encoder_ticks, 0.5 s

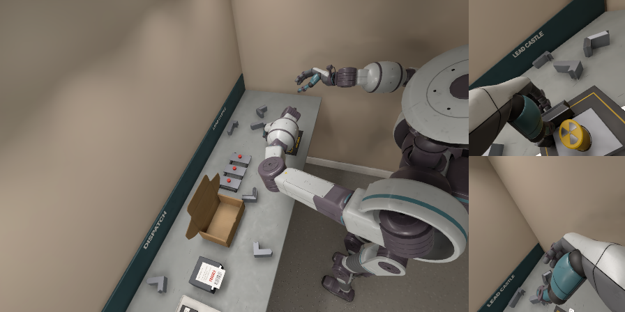R joints -5 74 13 131 27 -58 127, 613 -435 365, 72 45 -54, 53 -85 -1, 54, tips 21 21 153, 33 95 155, 9 96 155. L joints 76 -5 -92 68 36 -86 93, 694 -265 50, -6 4 -100, -96 -26 4, 19, tips 22 -38 153, 34 -77 154, 10 -77 155. Torso joints 566. Base. Camera 135 607 1204, 47 -43 -77, -80 -58 -17
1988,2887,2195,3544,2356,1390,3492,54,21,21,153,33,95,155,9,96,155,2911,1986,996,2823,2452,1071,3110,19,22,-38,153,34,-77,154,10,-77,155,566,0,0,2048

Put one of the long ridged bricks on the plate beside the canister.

1984,2885,2199,3545,2356,1390,3490,54,21,21,153,33,95,155,9,96,155,2909,1982,996,2821,2452,1070,3112,4,25,-70,140,31,-62,149,8,-60,147,566,0,0,2048
